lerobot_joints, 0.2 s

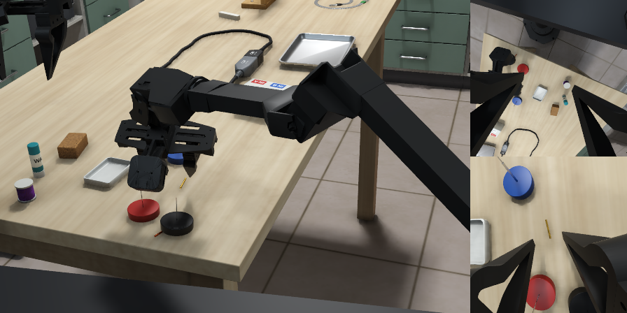R joints 59 57 42 -22 67 -115, 446 32 837, 42 3 -91, 0 -100 -3, 38. L joints 49 4 83 3 93 49, 301 175 1068, -3 -3 -100, 0 100 -3, 66. Camera -465 -301 1393, 85 22 -48, 22 -97 -5
{"right_j1.pos": 58.7, "right_j2.pos": 57.2, "right_j3.pos": 42.3, "right_j4.pos": -21.8, "right_j5.pos": 67.0, "right_j6.pos": -114.8, "right_grip.pos": 58, "left_j1.pos": 49.2, "left_j2.pos": 4.1, "left_j3.pos": 82.8, "left_j4.pos": 2.8, "left_j5.pos": 93.0, "left_j6.pos": 49.4, "left_grip.pos": 100}

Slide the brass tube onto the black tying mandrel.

{"right_j1.pos": 58.7, "right_j2.pos": 57.5, "right_j3.pos": 42.3, "right_j4.pos": -22.2, "right_j5.pos": 66.9, "right_j6.pos": -114.8, "right_grip.pos": 32, "left_j1.pos": 49.2, "left_j2.pos": 4.0, "left_j3.pos": 82.8, "left_j4.pos": 2.8, "left_j5.pos": 93.0, "left_j6.pos": 49.4, "left_grip.pos": 100}
